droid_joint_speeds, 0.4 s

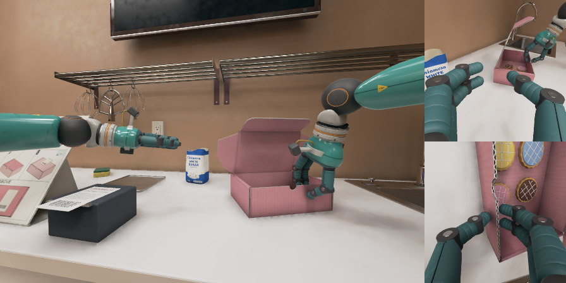R joints 90 50 -75 76 -97 67 -152, 634 -166 972, 35 12 -93, 88 30 37, 11, tips 0 -15 146, 12 13 147, -12 13 147. L joints 56 64 -41 81 -31 37 -164, 628 199 1090, 52 -85 -14, -85 -52 1, 34, tips 0 26 145, 12 -25 146, -12 -25 146. Torso joints 482. Base. Head 9 2. Camera 198 15 1108, 99 16 -3, 16 -99 0

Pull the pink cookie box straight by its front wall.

[0.00, 0.00, 0.00, 0.00, 0.00, 0.00, 0.00, 0.96, 0.000, -0.006, 0.000, 0.000, -0.014, 0.000, 0.000, -0.014, 0.000, 0.00, 0.00, 0.00, 0.00, 0.00, 0.00, 0.00, 0.73, 0.000, 0.000, 0.000, 0.000, 0.000, 0.000, 0.000, 0.000, 0.000, 0.000, 0.000, 0.000, 0.000, 0.00, 0.00]
